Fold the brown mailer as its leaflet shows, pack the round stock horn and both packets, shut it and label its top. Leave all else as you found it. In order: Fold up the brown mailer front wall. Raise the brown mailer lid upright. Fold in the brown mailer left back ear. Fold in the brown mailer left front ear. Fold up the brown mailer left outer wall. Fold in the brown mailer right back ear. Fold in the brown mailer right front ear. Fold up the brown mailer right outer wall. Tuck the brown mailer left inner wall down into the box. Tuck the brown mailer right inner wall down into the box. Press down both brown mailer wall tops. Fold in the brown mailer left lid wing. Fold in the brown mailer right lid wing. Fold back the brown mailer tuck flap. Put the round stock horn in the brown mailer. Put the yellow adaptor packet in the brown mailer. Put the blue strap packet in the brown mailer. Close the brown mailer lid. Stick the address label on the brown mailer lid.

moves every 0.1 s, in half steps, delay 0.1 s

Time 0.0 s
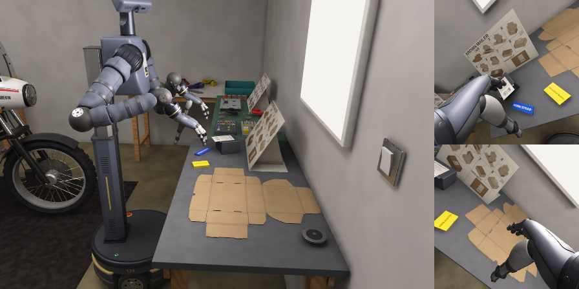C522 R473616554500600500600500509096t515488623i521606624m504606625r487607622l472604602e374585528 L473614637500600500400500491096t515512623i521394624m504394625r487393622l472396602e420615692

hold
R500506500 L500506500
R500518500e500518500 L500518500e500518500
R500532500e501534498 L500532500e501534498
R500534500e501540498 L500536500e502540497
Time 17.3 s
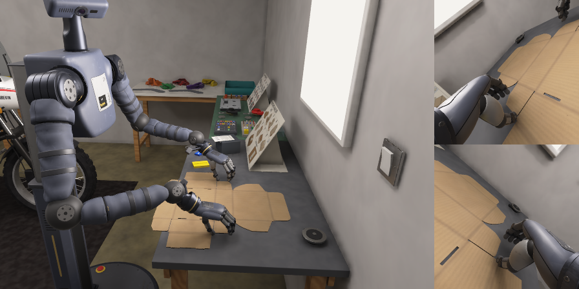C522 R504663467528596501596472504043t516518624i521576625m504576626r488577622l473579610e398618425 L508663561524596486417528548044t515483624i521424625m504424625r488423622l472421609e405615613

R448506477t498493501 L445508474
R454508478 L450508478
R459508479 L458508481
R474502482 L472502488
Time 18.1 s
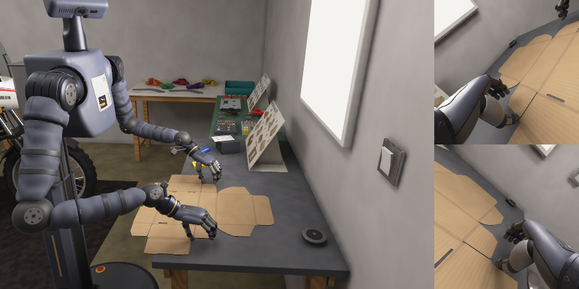C522 R489660460528596502596471505050t514511625i521576625m504576626r488577622l473579610e384614415 L494661554523596486418527550048t517487625i521424625m504424625r488423622l472421609e395617613

R383470544502480482500 L499488463511554502500
R378472547504480481500t501504500 L496492456509556504500
R378476550504480481500 L497494454511556505500
R383484558504480481500 L498494453511556505500e573482482
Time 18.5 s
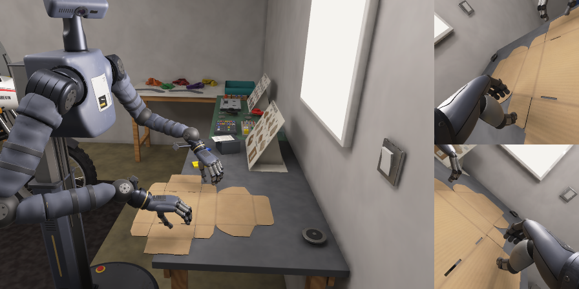C522 R470654467538592507591462516046t514516624i521576625m504576626r488577622l473579610e361608414 L494659547517598486437522575045t516484624i521424625m504424625r488423622l472421609e412608621

R389498570505482482500 L498494453511558505500
R396508581505482482500 L498494453511558505500
R400516586505482482500 L499494456509556504500
R403520589507484483500 L497494454509556504500
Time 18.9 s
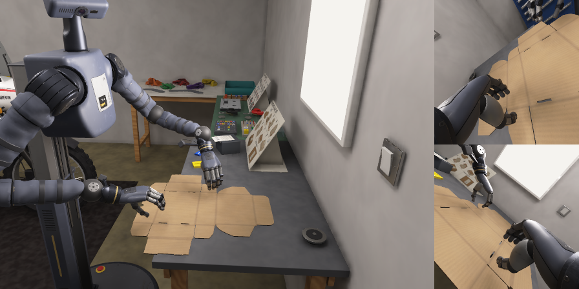C522 R444652483550585517580447527044t515517624i521576625m504576626r488577622l473579610e333601431 L493657536508599490478511597045t516483624i521424625m504424625r488423622l472421609e427605615

R402520590509484484500e431444654 L498494453511556505500
R425514570507486486500e464458592 L498494453512556503500
R466506532e490484529 L498494453512556503500
Re499500497 L500496461509544504500
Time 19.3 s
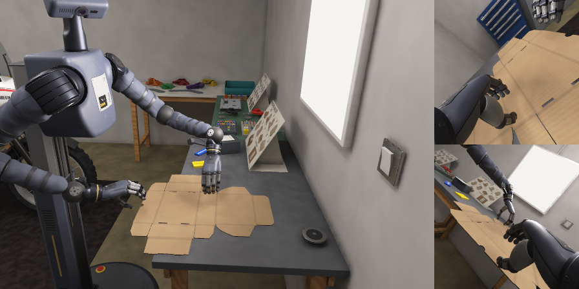C522 R424655502557578526570437533044t515517624i521576625m504576626r488577622l473579610e318590462 L493656527502600496519504598045t516483624i521424625m504424625r488423622l472421609e441602603

L500498478
L499500497500504500500
hold
hold
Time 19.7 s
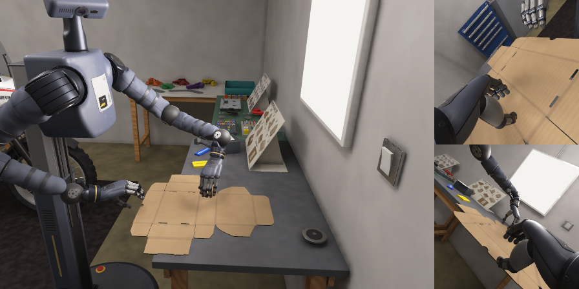C522 R424656502558577528569436533044t515517624i521576625m504576626r488577622l473579610e318590462 L492656522500600500538500592045t516483624i521424625m504424625r488423622l472421609e447599595

hold
hold
hold
hold
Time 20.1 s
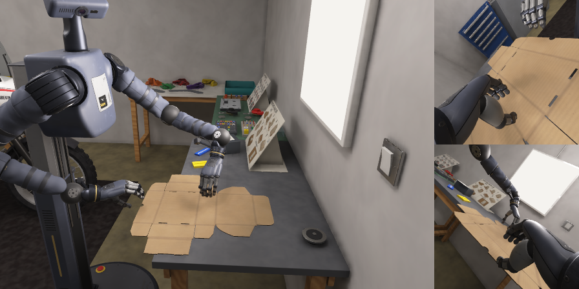C522 R424656502558577528569436533044t515517624i521576625m504576626r488577622l473579610e318590462 L493656522500600500538500592045t516483624i521424625m504424625r488423622l472421609e447599595

hold
R504532505502500497500e514522500 L501520503
R510560507502498494500e530542499 L504540505500498500500
R523558506e538548494 L502544504
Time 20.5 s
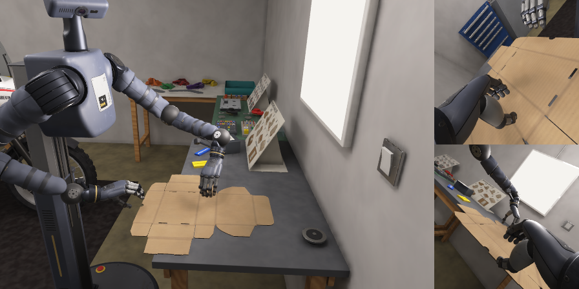C522 R424658503558576528569435533044t515517624i521576625m504576626r488577622l473579610e319592462 L493657522500600499538500592045t516483624i521424625m504424625r488423622l472421609e447600595

R535536505501498498500e537544492 L502536504
R545518504e536540490 L499530502
R547504506e531534490 L500526500
R533494508e518518495 L500524500
